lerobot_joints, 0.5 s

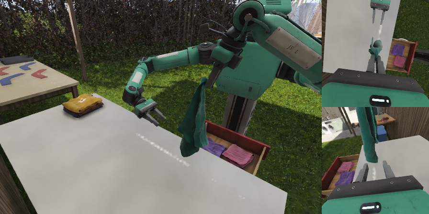R joints 66 55 -76 90 145 -57 -84, 610 -181 1021, -3 93 -36, 100 3 -1, 44. L joints 95 21 -63 86 100 -102 -20, 600 23 1263, 1 -30 -95, -100 -1 0, 6. Torso joints 681. Base. Camera 1111 225 1461, -68 -55 -49, -64 77 3
{"right_j1.pos": 65.9, "right_j2.pos": 54.7, "right_j3.pos": -76.4, "right_j4.pos": 89.9, "right_j5.pos": 145.0, "right_j6.pos": -57.5, "right_j7.pos": -83.8, "right_grip.pos": 40, "left_j1.pos": 95.2, "left_j2.pos": 20.9, "left_j3.pos": -63.2, "left_j4.pos": 86.0, "left_j5.pos": 99.6, "left_j6.pos": -102.4, "left_j7.pos": -20.3, "left_grip.pos": 5, "t1.pos": 681.5, "forward.pos": 0.0, "left.pos": 0.0, "turn_left.pos": 0.0}

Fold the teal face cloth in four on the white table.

{"right_j1.pos": 67.1, "right_j2.pos": 50.7, "right_j3.pos": -75.9, "right_j4.pos": 86.5, "right_j5.pos": 144.0, "right_j6.pos": -58.7, "right_j7.pos": -82.3, "right_grip.pos": 40, "left_j1.pos": 95.3, "left_j2.pos": 20.8, "left_j3.pos": -63.2, "left_j4.pos": 86.0, "left_j5.pos": 99.7, "left_j6.pos": -102.5, "left_j7.pos": -20.2, "left_grip.pos": 7, "t1.pos": 680.8, "forward.pos": 0.1, "left.pos": 0.0, "turn_left.pos": 0.0}
